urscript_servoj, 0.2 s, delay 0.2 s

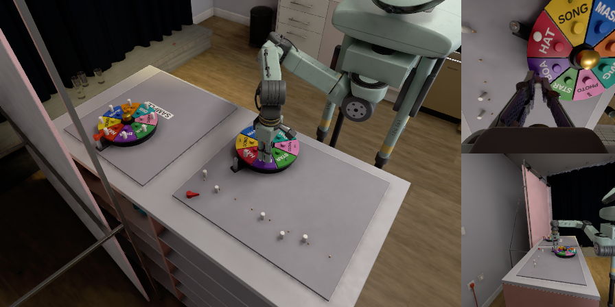R joints 85 109 -72 115 115 -97 120, 599 -157 101, 0 0 -100, -100 -8 0, 11. Torso joints 601. Base. Camera 1236 188 855, -55 -42 -72, -60 80 -1
servoj([1.4832, 1.9041, -1.2592, 2.0048, 2.0087, -1.6983, 2.0913])
rq_move(231)
set_torso([0.601])
set_base([0.000, 0.000, 0.0000])

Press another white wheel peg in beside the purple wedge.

servoj([1.4843, 1.8995, -1.2636, 2.0099, 2.0032, -1.6947, 2.0926])
rq_move(255)
